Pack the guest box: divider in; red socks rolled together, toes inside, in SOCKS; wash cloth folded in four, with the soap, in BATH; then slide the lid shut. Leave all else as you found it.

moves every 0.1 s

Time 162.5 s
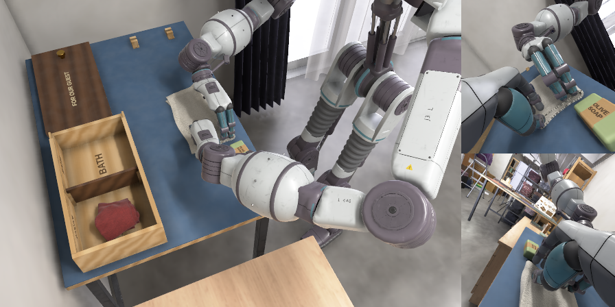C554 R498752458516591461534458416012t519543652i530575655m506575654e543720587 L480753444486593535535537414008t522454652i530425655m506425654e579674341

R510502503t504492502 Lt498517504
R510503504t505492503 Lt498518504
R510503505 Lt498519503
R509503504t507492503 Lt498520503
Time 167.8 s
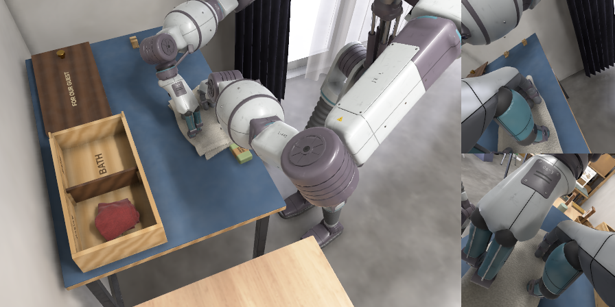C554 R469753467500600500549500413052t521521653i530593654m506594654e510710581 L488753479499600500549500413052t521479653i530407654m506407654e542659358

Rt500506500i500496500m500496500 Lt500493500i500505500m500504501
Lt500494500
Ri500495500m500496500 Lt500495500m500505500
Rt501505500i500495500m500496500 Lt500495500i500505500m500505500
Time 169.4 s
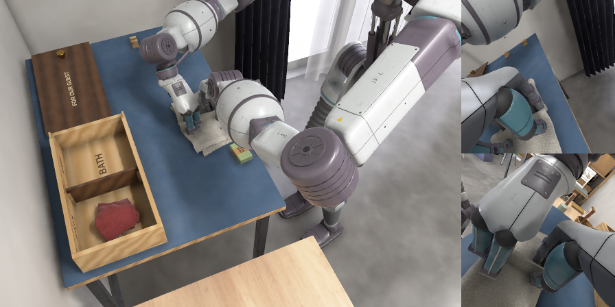C554 R469753468500600500549500413019t521536654i529575655m506576654e510710581 L488753479499600500548500413019t521465653i530426655m506425654e541659358

Rt500506500i500493500m500495500 Lt500495500i500506499
Rt500507499i500493499m499494499 Lt500499500i500507499m500505500
Rt500507499m499494499 Li500506500m500505500
Rt500502499i500498499m500495500 Li500505500m500505500
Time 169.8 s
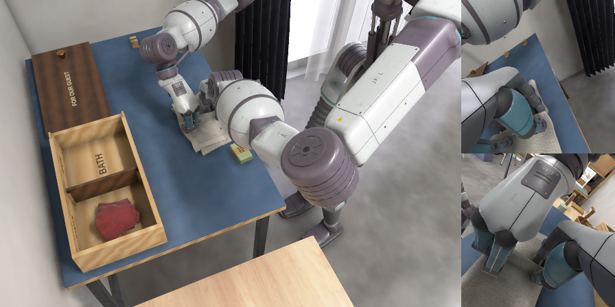C554 R469753467500600500549500413009t521540654i530571655m506570654e510710581 L488753479499600500548500413012t521463653i530432655m506430654e541659358

Rm500495500 Li500506500m500505500
Rm500495500 Li500507499m500505500
Rm500495500 Lm500506500
Rm500495500 Li500503499m500506500
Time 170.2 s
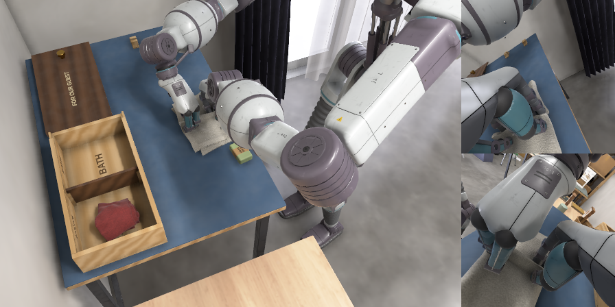C554 R469753467501600500549500413007t521540653i530571655m505565655e510710581 L488753479499600500548500413009t521465654i530437655m505434655e541659358

Rt501514497i500490497m501496498 Lt501490498i500507498m501503499
Rt503527491i500482493m501492495 Lt502475493i499516494m501506496
Rt504537485i499475489m501489493 Lt504463487i498524489m501510494
Lt505461485i498526488m501511494
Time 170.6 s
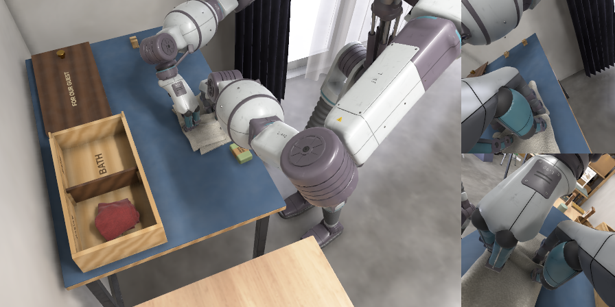C554 R469753468501600500549500413001t522544653i531568654m506563654e510710581 L488753479499600500548500413006t521463653i530438655m506436654e541659358

Lt505462485m501511494
R500502501 L501504499t504461485m501511494
R500495501t503533486m502490495 L501496499
R500486501 L501487499m501512494
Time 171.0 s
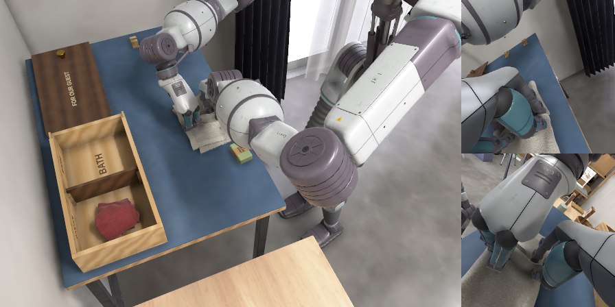C554 R469753468501600500549500413000t524545652i535567654m506561653e510710582 L488752479500600500548500413003t521462653i530439654m505438654e541658357

R499479500i494477490 L500480499t504461484
R500477500t502534485m500489494 L501477500
R500477500 L501477500t504460484
R500479500500500500500i496476489m500488494e496497499 L501479501
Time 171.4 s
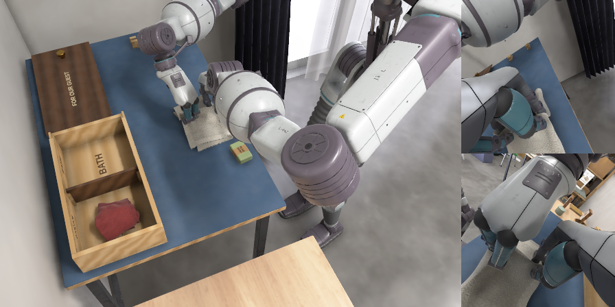C554 R469743468500600500549500413000t523546653i532568655m506561654e507707582 L488743478499600500549500413003t521462653i530439654m506438654e541653355

R500487500 L500487500
Lm501512494
hold
hold
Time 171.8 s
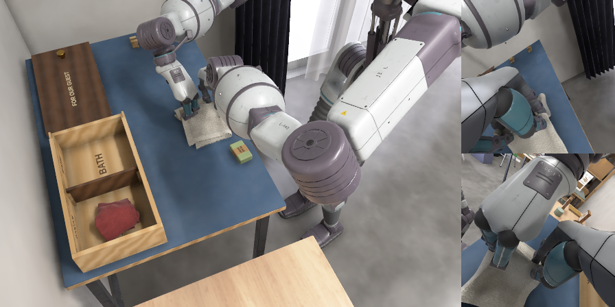C554 R469740468500600500549500413000t523545653i532567655m508561654e507707582 L488740478500600500549500413002t521462653i530439654m504439654e541651355

hold
L501501501
R499499500 L501499500
R497485498 L498485498e497486497
R494467496 L494467495e496473494
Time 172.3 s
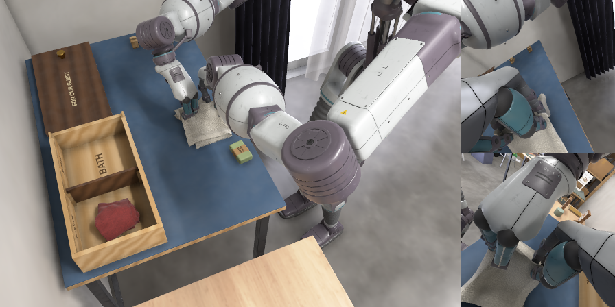C554 R468738467500600500549500413000t523545653i532567655m508561654e506707582 L487738478500600500548500412002t521462653i530439654m504439654e540649354

R492456494 L492456494e497466493
R492456493 L493456493e499466493
R493457490 L493457491e500467492
R492457487 L493459487e504467490
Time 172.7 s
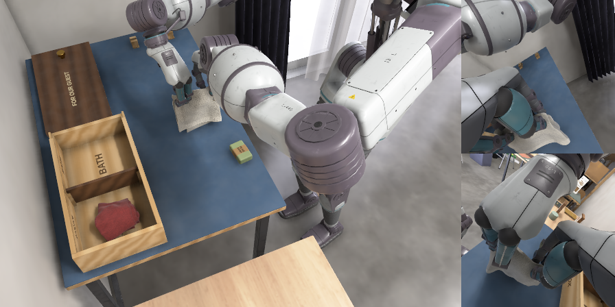C554 R465720465500600500549500413000t523545653i532567655m508561654e497703577 L484719475499600500548500413002t521462653i530439654m504439654e540635351

R492461479 L493463479e510469486
R492465470500501500500 L492467470500501500500
R493476461500503500500 L494478460500502500500
R493484455500504501500 L494487453500503500500
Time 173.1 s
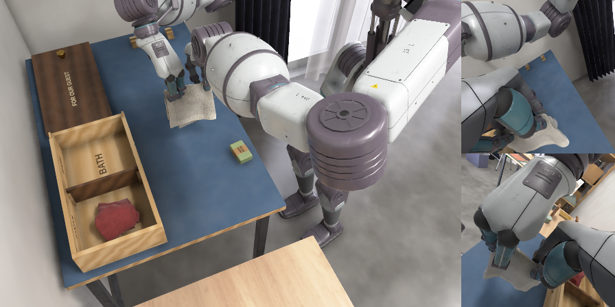C554 R462706454500600500547500412000t523545653i532567655m508561654e488700564 L481706464499600500547500412002t521462653i530439654m504439654e546623344

R494493451499503501500 L495494450500504500500
R495497450499503501500 L496498450500504500500e531497479
R493500451499504502500 L495501450499503500500e529500481
R490499452499504502500 L492501451499503501500t504460484e527503484
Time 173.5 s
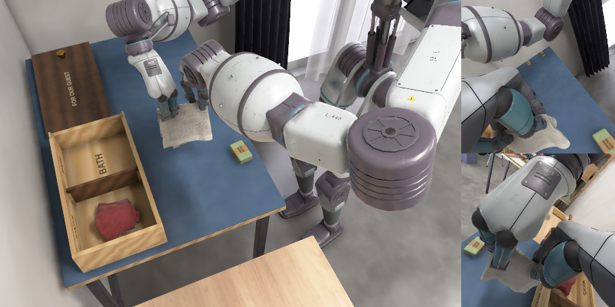C554 R460704436499600500543500410000t523545653i532567655m508561654e482701546 L480704445498600500543501410002t522462653i530439654m504439654e559622335

R486500453499504502500 L487501453499503501500e522506488
R481499454499504502500 L482500453499503501500e516506492
R475501458499503502500 L476501457e509507496
R470501462498501503500i497476489 L471502460499501501500e502507500
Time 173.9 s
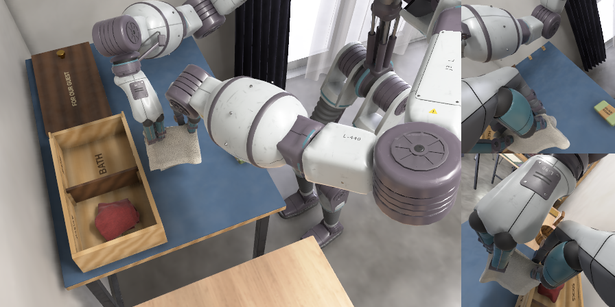C554 R452704414497600499538500408000t523545653i532567655m508561654e479698529 L472704423496600499539501408002t522462653i530439655m504439654e567625331

R465499467498500504500 L465501465e494506504
R462500471498500504500 L461501469499500501500e487506507
R459501474498500503500t503535485 L458501474499500501500e482506510
R457501477498500503500 L456501476498500502500e478506513
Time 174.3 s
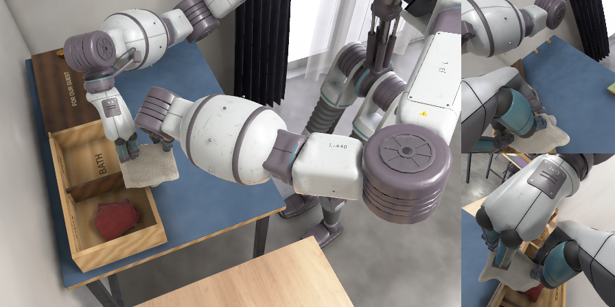C554 R436705401494600497538500408000t523545653i531567655m508561654e474692516 L457704410495600499538501407002t522461653i530439655m504439654e562628334

R456499478499500504500 L455500478498499502500e476506515
R456500479499500504500i498475489 L455501479e474506517
R456500479498500504500 L455501479499499502500e473506519
R458499479498500504500 L456500480e473506520
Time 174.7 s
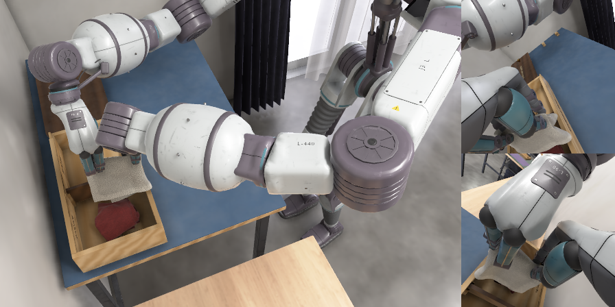C554 R417704392490599495539500408000t523545653i529567655m508561654e469681504 L438704400493600498538501408002t522461653i530439655m504439654e552631341

R472500486i500474488m499488493 L471500487
L488502495
Rt503536484
Rm503489494
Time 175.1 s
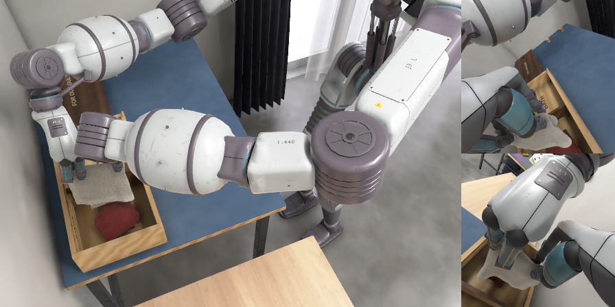C554 R410705388488599495539500408000t522545653i528567655m504560654e468677499 L430705397493600498539501408002t522461653i530439655m504439654e547632344

Rt504536484 L501498502499500501500
L500501501
hold
R498501500
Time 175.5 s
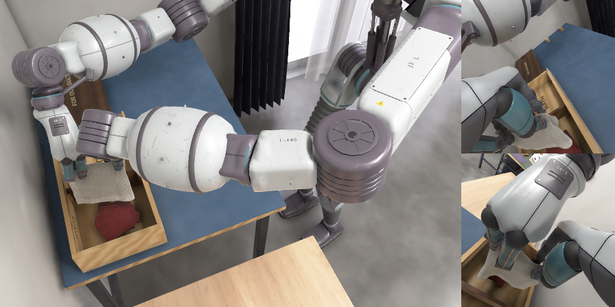C554 R410705388488599495539500408000t522545653i529567655m504560654e468677499 L430704397492600497539500408002t522461654i530439655m504439654e547632344

hold
hold
R501500500
hold
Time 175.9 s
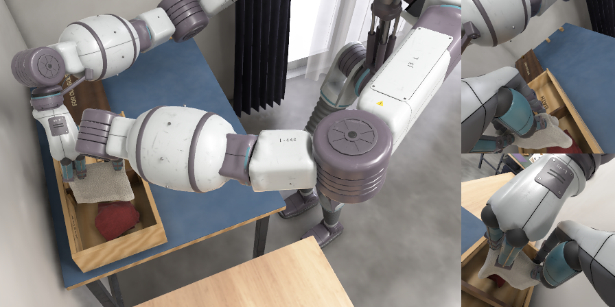C554 R410704389488599494539500408000t522545653i529567655m504560654e468677499 L430704397492600497539500408002t522461654i530439655m504439654e547632344

hold
hold
hold
hold
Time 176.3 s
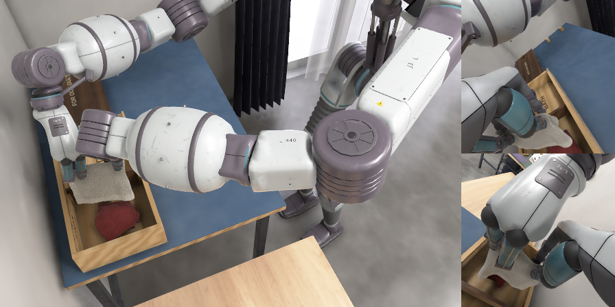C554 R410705388488599495539500408000t522545653i529567655m504560654e468677499 L430704397492600497539500408002t522461653i530439655m504439654e547632344

hold
hold
hold
R499516501 L500516501
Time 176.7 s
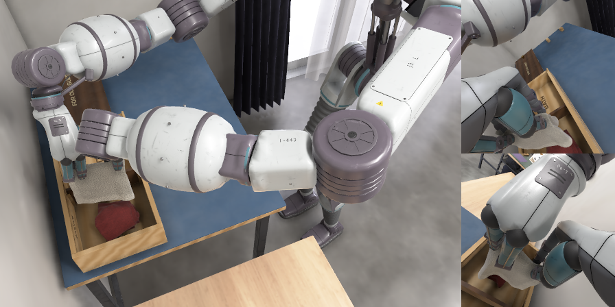C554 R410705388488599494539500408000t522545653i529567655m504560654e468677499 L430704397492600497539500408002t522461653i530439655m504439654e547632344

R498531503 L499531503
R496539510 L496539510e492519509
R491529517 L491530517
R487518527 L488518528
